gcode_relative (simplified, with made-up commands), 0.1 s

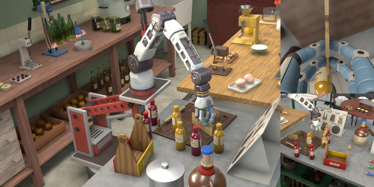R 845 -276 109, 12 -7 -99, 49 87 0, 0, tips 18 -7 146, 18 8 146, -18 8 146, -18 -8 146. Base. Camera 1475 -1805 1110, -50 75 -44, 85 52 -8

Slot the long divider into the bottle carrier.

G91 G1 X-1.7 Y-6.1 Z21.7 A0.0 B0.0 C-0.2 S0.0
